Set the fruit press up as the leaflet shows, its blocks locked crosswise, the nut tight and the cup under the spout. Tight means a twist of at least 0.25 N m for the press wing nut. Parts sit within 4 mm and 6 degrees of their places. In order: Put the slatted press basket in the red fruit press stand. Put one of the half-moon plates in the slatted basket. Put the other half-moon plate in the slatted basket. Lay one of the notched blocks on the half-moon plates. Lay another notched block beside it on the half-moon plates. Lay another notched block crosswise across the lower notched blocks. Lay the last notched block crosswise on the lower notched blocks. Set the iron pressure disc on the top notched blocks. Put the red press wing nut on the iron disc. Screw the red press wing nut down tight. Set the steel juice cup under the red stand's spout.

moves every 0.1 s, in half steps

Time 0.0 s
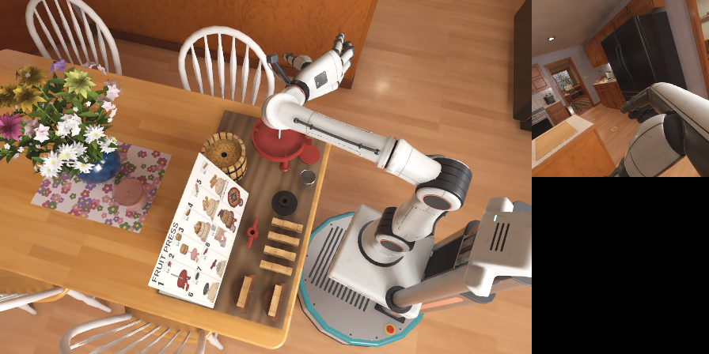C565 R531712452496546589596478516136t521485675i530648677m506649678r482650673l460647646e593696338

Rt504501500i500499500m500498500
Rt500505501i501502499m500483501
Ri501483504m499483501
Ri503483504m498487502
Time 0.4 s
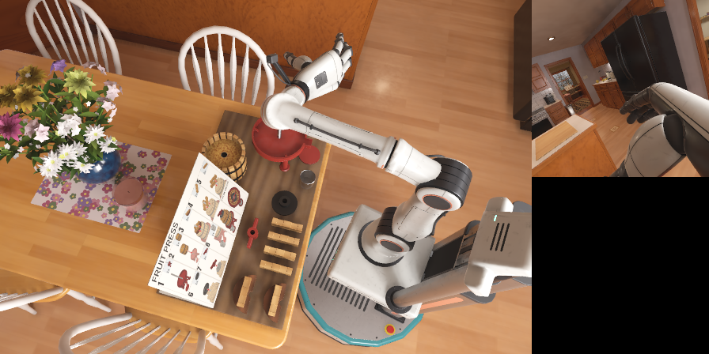C565 R531712452496546589596478516126t521489676i531639679m505633679r482650673l460647646e593696338

Ri505483503m499483499
Ri503483502m500483499
Ri500483501m500483498
Ri499483500m500484497
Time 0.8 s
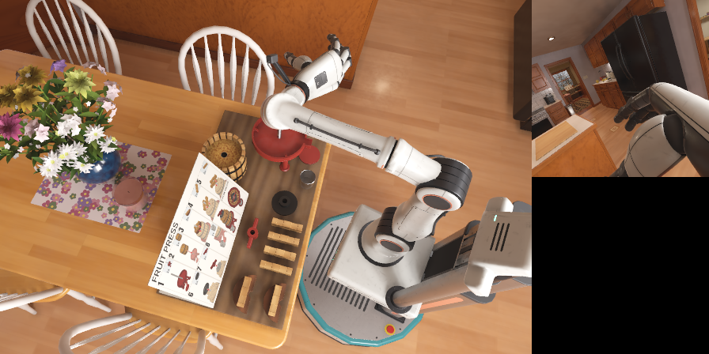C565 R531712452496546589596478516104t521489676i534616682m504613678r482650673l460647646e593696338

Ri498483499m501484496
Ri498483498m501485495
Ri498483498m501485495
Ri499484497m501487496
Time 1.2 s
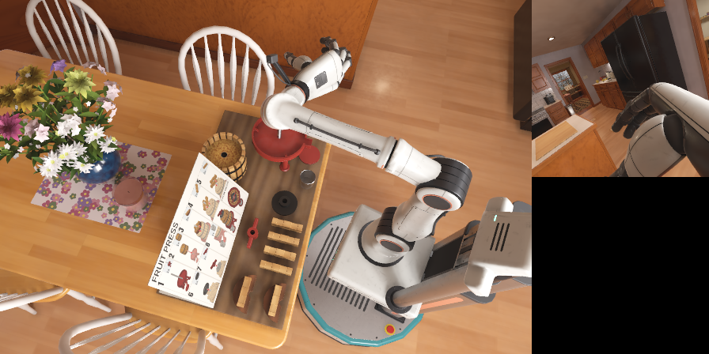C565 R531712452496546589596478516083t521489676i532594680m505593671r482650673l460647646e593696338

Ri499484496m501488496
R502500499i499484495m500489496
Ri498484494m500489496 B496498500
Ri498485493m500490497 B487492500
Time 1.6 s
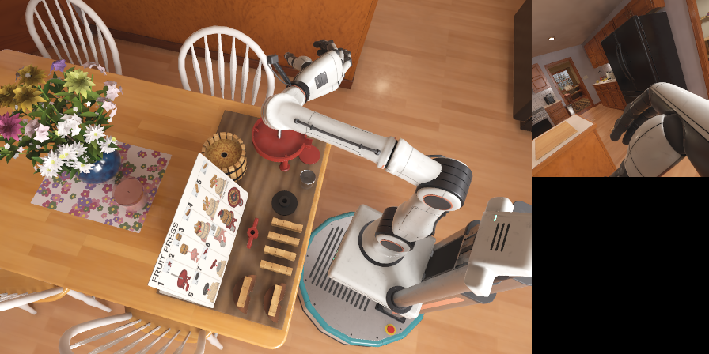C565 R531712452496546589596477516065t521489676i530573673m506578666r482650673l460647646e594696338

Ri498485493m501490497 B475484500
Ri499488493m501490496 B463476500
Ri500492495m501490496 B455471500
R505498502i500496496m500490495 B452469500
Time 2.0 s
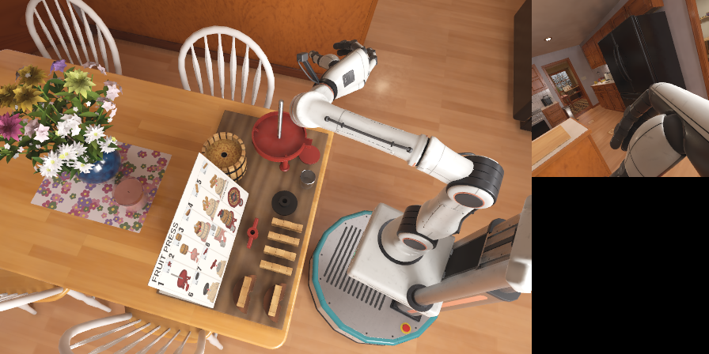C565 R552712453496546589596477516051t521489676i529559665m507565662r482650673l460647646e611696339

Ri500497496m500492496 B452470500
B454471500
B461476500
B470481500
